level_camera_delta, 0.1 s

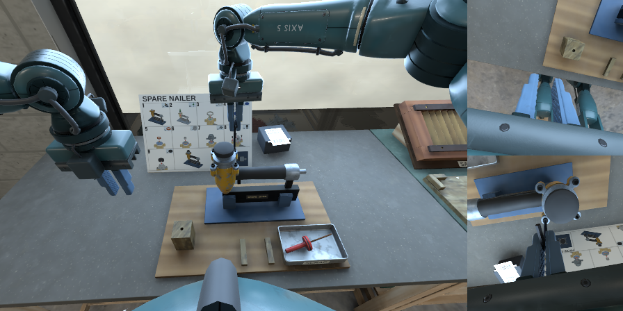R 3 276 415, 0 100 -1, -99 0 -12, 4. L -218 305 242, 1 100 1, 100 -1 4, 19. Base. Head -3 42. Camera 592, 0 67 74, 100 0 0

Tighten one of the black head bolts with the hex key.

R501500501500445501496 L500500500 B500500500
